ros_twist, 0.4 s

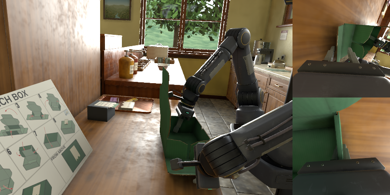R 470 -4 20, 31 2 -95, 5 -100 0, 9. L 448 366 42, 3 -74 -67, 3 -67 74, 42. Base. Camera 604 945 419, 1 -97 -26, -100 -3 5

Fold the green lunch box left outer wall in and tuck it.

right_twist: {linear: {x: 0.000, y: 0.000, z: 0.000}, angular: {x: 0.00, y: 0.00, z: 0.00}}
right_gripper: {position: 0.000}
left_twist: {linear: {x: 0.000, y: -0.001, z: -0.002}, angular: {x: 0.00, y: 0.00, z: 0.00}}
left_gripper: {position: 0.002}
cmd_vel: {linear: {x: 0.000, y: 0.000}, angular: {z: 0.000}}
